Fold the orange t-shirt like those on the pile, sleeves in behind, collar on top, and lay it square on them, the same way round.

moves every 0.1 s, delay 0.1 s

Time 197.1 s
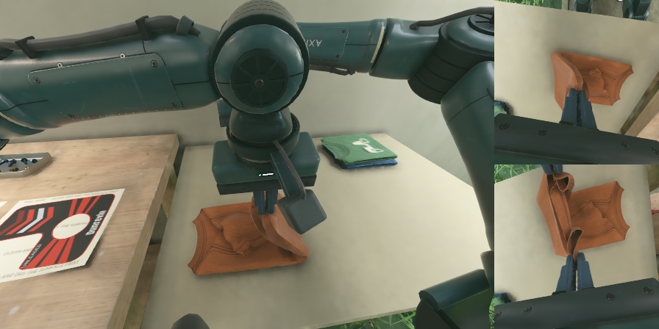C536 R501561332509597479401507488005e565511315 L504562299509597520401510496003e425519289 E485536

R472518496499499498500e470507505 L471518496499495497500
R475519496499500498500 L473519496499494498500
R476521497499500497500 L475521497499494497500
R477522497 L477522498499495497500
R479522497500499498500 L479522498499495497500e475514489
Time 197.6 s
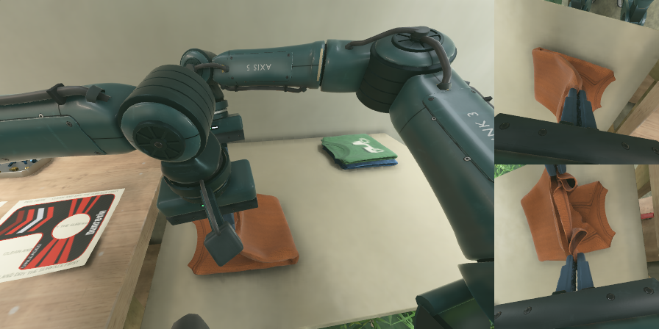C536 R486571331515596477402512487005e548515318 L489572297513597520402516486003e407528285 E485536

R483522498500499497500 L482522498499495498500
R485523498499500497500 L484522498499495498500
R487522498499500498500 L486522498499495497500
R489522498500500498500 L488521499499495497500
R491521499500500498500 L490520499499496498500
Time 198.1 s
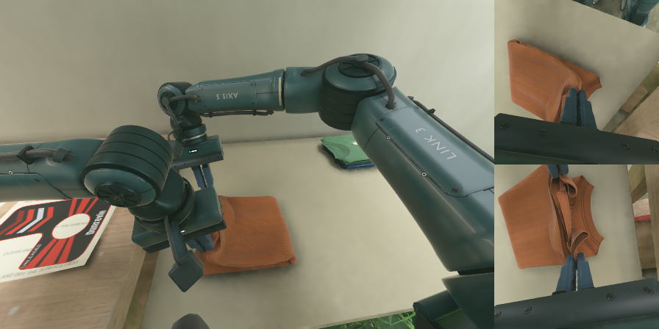C536 R477583330520595476402517486005e536522319 L480584296516597519405520477003e396536280 E485536

R493519500499500498500 L493519499500496498500
R495517499 L495518500500497498500
R496515499500499499500 L496515500500497498500
R498509500 L498509500
L499503500500499500500
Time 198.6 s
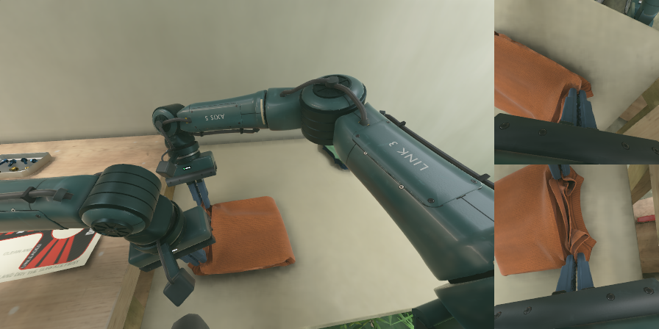C536 R473593329523594475403520485005e530529319 L476594296519596520407524471003e391543276 E485536

R500500500
hold
hold
R498500500497501500500 L498500500498502500500
R497500500494501500500 L497501499496503501500
